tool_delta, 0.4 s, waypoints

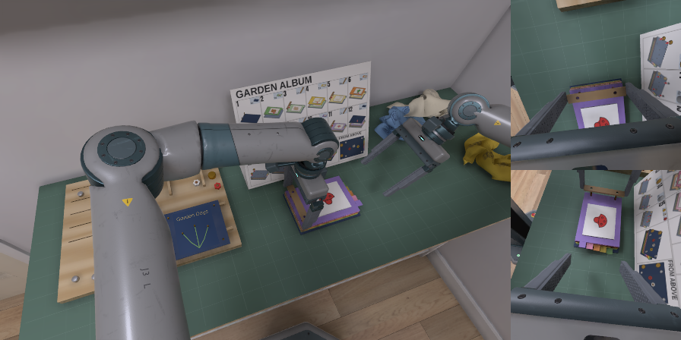R 353 638 428, -54 82 -18, -31 0 95, 104. L 122 659 352, -1 100 0, -31 0 95, 124. Base. Camera 1522, 1 82 57, 100 -1 0

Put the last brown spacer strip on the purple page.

R500500500 L501500508501501500490
